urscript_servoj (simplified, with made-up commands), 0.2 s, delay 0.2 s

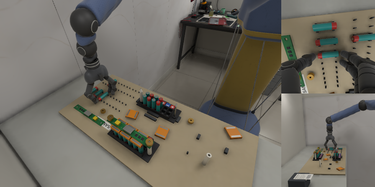R joints 100 60 -126 67 -67 15 -64, 774 -757 35, -1 1 -100, -95 31 2, 74, tips 0 -49 177, 15 47 178, -15 48 178. Torso joints 712. Base. Camera 1147 -311 529, -64 -37 -67, -46 88 -5
servoj([1.7505, 1.0542, -2.1962, 1.1741, -1.1761, 0.2623, -1.1135])
rq_move(131)
set_thumb([0.000, -0.049, 0.177])
set_index([0.015, 0.047, 0.178])
set_middle([-0.015, 0.048, 0.178])
set_torso([0.712])
set_base([0.000, 0.000, 0.0000])

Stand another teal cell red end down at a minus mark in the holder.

servoj([1.7488, 1.0530, -2.1964, 1.1716, -1.1755, 0.2643, -1.1149])
rq_move(161)
set_thumb([0.000, -0.037, 0.177])
set_index([0.015, 0.035, 0.178])
set_middle([-0.015, 0.036, 0.178])
set_base([0.000, 0.000, 0.0004])
